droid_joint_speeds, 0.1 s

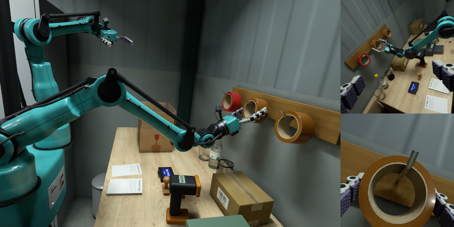R joints -5 61 124 1 -30 169, 932 -100 409, 87 7 50, -1 -99 15, 103. L joints 62 -8 73 67 112 69, 352 308 643, 57 -74 -36, -82 -54 -19, 116. Torso joints 247. Camera 412 -782 559, 21 95 -25, 98 -19 8

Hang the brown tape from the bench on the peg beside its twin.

[0.00, 0.02, 0.00, 0.01, 0.00, -0.01, 0.20, -0.01, 0.00, 0.00, 0.00, -0.01, 0.01, 0.00, 0.000]
